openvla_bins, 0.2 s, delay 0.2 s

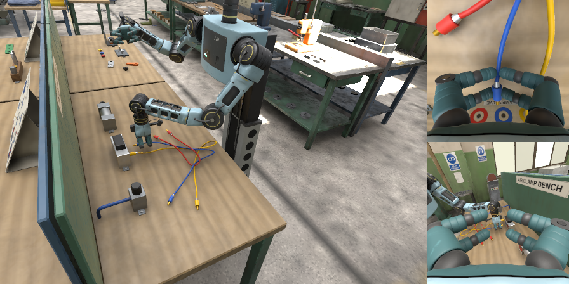R -419 -487 1186, 22 65 -72, -98 18 -13, 25, tips 19 -21 109, 19 21 109, -19 21 109, -19 -21 109. L -319 19 1150, -8 79 60, 42 58 -70, 2, tips 19 9 109, 19 -9 109, -19 -13 108, -19 12 108. Base. Camera 757, 8 -80 -60

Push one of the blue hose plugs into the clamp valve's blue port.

128 128 128 128 128 128 57 128 128 128 128 128 128 128 128 128 128 128 128 128 128 128 128 128 128 0 128 128 128 128 128 128 128 128 128 128 128 128 128 128 128
